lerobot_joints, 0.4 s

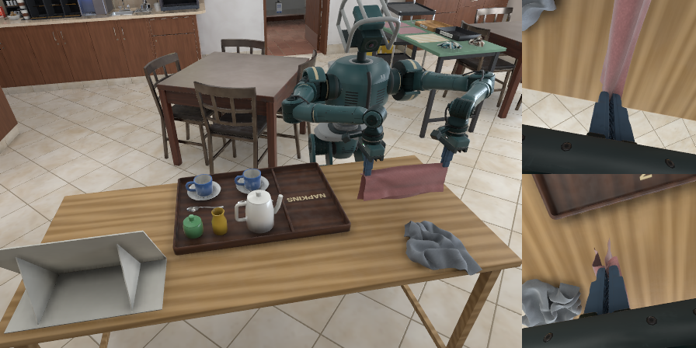R joints 96 28 -85 79 -86 98 -40, 534 -138 176, 0 1 -100, -100 -1 0, 3. L joints 104 30 -98 80 -77 91 -40, 531 151 175, -1 0 -100, -100 -2 1, 3. Torso joints 353. Base. Camera 1500 -610 863, -83 9 -56, 13 99 -4
{"right_j1.pos": 95.8, "right_j2.pos": 28.2, "right_j3.pos": -85.1, "right_j4.pos": 78.6, "right_j5.pos": -86.0, "right_j6.pos": 97.9, "right_j7.pos": -39.6, "right_grip.pos": 3, "left_j1.pos": 104.1, "left_j2.pos": 29.6, "left_j3.pos": -98.3, "left_j4.pos": 79.6, "left_j5.pos": -77.4, "left_j6.pos": 91.4, "left_j7.pos": -39.7, "left_grip.pos": 3, "t1.pos": 353.0, "forward.pos": 0.0, "left.pos": 0.0, "turn_left.pos": 0.0}

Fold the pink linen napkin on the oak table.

{"right_j1.pos": 95.8, "right_j2.pos": 28.2, "right_j3.pos": -85.1, "right_j4.pos": 78.6, "right_j5.pos": -86.1, "right_j6.pos": 98.0, "right_j7.pos": -39.6, "right_grip.pos": 5, "left_j1.pos": 104.1, "left_j2.pos": 29.6, "left_j3.pos": -98.3, "left_j4.pos": 79.6, "left_j5.pos": -77.4, "left_j6.pos": 91.4, "left_j7.pos": -39.7, "left_grip.pos": 6, "t1.pos": 353.0, "forward.pos": 0.1, "left.pos": -0.2, "turn_left.pos": 0.0}
